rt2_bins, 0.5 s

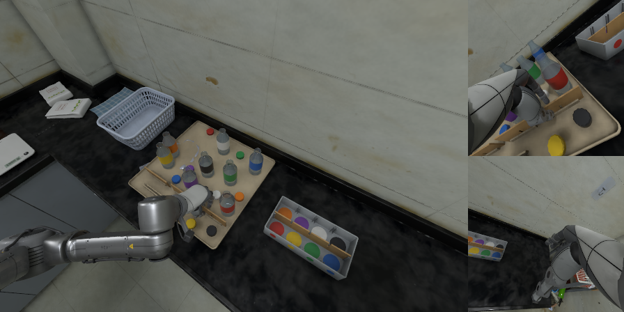R 631 -151 1206, 0 0 -100, 100 0 0, 104, tips 9 -10 133, 25 112 135, 7 113 135, -11 113 131. L 522 367 803, 7 3 -100, -94 -33 -7, 7, tips 16 -34 134, 17 -67 136, 7 -47 80, -11 -43 72. Base. Camera 451 71 1470, 33 50 -80, 81 -58 -3

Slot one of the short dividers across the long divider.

0 128 128 128 128 128 128 0 128 128 128 128 128 128 128 128 128 128 128 128 128 128 127 128 128 128 254 129 124 128 129 133 128 128 128 128 128 128 128 128 128 128
